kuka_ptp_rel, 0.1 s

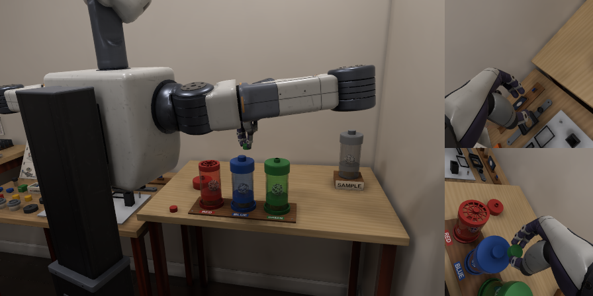R joints 101 64 -104 126 83 -48 14, 458 -159 1073, 0 0 -100, 63 78 0, 21, tips 14 27 124, 25 61 126, 5 64 125, -10 42 56, -22 41 51. L joints 118 91 -115 125 69 -62 38, 467 390 1093, 1 0 -100, -100 0 -1, 32, tips 15 -24 124, 24 -70 125, 6 -70 125, -10 -40 66, -22 -39 60. Torso joints 772. Base. Camera -494 -608 1391, 83 48 -30, 48 -87 -5

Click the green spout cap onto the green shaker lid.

R: PTP_REL {A1 0.26, A2 2.81, A3 -0.35, A4 -2.38, A5 5.26, A6 -0.80, A7 -9.14}
R: GRIP(5.9)
L: PTP_REL {A1 0.00, A2 -0.04, A3 -0.01, A4 -0.06, A5 0.03, A6 0.01, A7 -0.02}
L: GRIP(31.4)
